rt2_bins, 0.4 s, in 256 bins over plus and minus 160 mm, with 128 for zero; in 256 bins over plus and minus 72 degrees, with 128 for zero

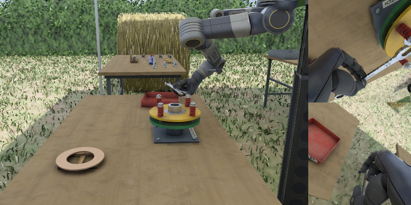R 433 -339 272, 0 0 -100, 98 18 0, 18, tips 17 24 107, 17 70 108, 6 44 74, -10 40 66, -21 39 59. L 459 125 150, 84 55 3, -1 -2 100, 2, tips 14 -38 124, 21 -54 125, 5 -55 125, -10 -37 59, -21 -37 54. Base. Camera 225 1288 424, 27 -92 -28, -96 -28 -1

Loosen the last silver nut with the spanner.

0 128 128 128 128 128 128 208 128 128 128 128 128 128 128 128 128 128 128 128 128 128 128 117 136 123 129 130 128 255 128 128 128 128 128 128 128 128 128 128 128 128 128 128 128 128 128 128
